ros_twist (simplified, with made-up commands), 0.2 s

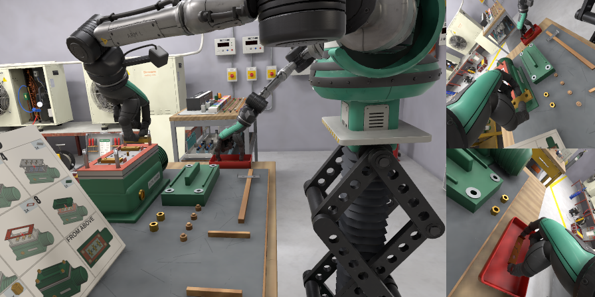R 371 -239 30, -1 -1 -100, 100 0 -1, 44, tips 15 7 125, 15 87 125, 6 45 62, -10 43 56, -22 42 51. L 491 254 224, 7 0 -100, 0 100 0, 6, tips 18 -32 107, 19 -60 109, 7 -45 62, -10 -42 56, -22 -41 51. Base. Camera 213 852 374, 16 -95 -27, -99 -15 -6

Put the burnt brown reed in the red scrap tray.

right_twist: {linear: {x: 0.002, y: 0.001, z: -0.027}, angular: {x: 0.00, y: 0.00, z: 0.00}}
right_gripper: {position: 0.029}
right_thumb: {thumb_x: 0.000, thumb_y: 0.000, thumb_z: 0.000}
right_index: {index_x: 0.000, index_y: 0.000, index_z: 0.000}
right_middle: {middle_x: 0.000, middle_y: 0.000, middle_z: 0.000}
right_ring: {ring_x: 0.000, ring_y: 0.000, ring_z: 0.000}
right_little: {little_x: 0.000, little_y: 0.000, little_z: 0.000}
left_twist: {linear: {x: 0.000, y: 0.000, z: 0.000}, angular: {x: 0.00, y: 0.00, z: 0.00}}
left_gripper: {position: 0.000}
left_thumb: {thumb_x: 0.000, thumb_y: 0.000, thumb_z: 0.000}
left_index: {index_x: 0.000, index_y: 0.000, index_z: 0.000}
left_middle: {middle_x: 0.000, middle_y: 0.000, middle_z: 0.000}
left_ring: {ring_x: 0.002, ring_y: -0.005, ring_z: -0.006}
left_little: {little_x: 0.000, little_y: 0.000, little_z: 0.000}
cmd_vel: {linear: {x: 0.000, y: 0.000}, angular: {z: 0.00}}
